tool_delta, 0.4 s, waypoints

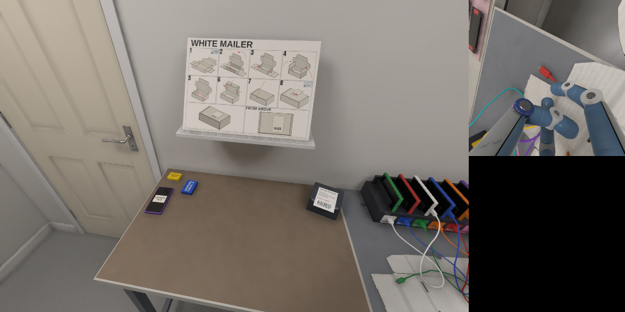R 877 669 149, 60 79 -15, -76 62 21, 23, tips 0 28 103, 13 7 146, -13 8 146. Base. Camera 720, 0 60 80, 100 0 0

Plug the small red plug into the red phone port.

R487482522492479511500t500500499i500500500m500501499 B500500500
